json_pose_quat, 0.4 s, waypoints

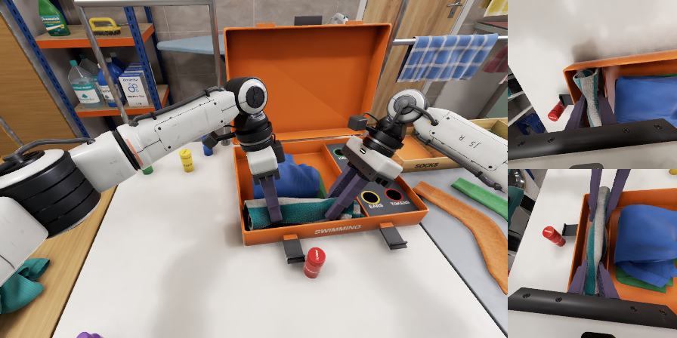R 473 -210 840, -21 47 -86, 97 3 -22, 23. L 472 -81 851, -23 -22 -95, 97 2 -24, 24. Base. Head -5 42. Camera 153 -7 1269, 74 -7 -67, -9 -100 0
{"right": {"position": [0.473, -0.210, 0.840], "rotation": [0.250, -0.692, -0.671, -0.092], "gripper": 0.023}, "left": {"position": [0.472, -0.081, 0.851], "rotation": [0.009, -0.680, -0.715, 0.161], "gripper": 0.024}, "base": [0.000, 0.000, 0.000], "head": [-0.088, 0.734]}

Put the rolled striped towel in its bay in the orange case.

{"right": {"position": [0.471, -0.211, 0.838], "rotation": [0.250, -0.692, -0.671, -0.091], "gripper": 0.022}, "left": {"position": [0.466, -0.081, 0.848], "rotation": [0.011, -0.680, -0.715, 0.161], "gripper": 0.023}}
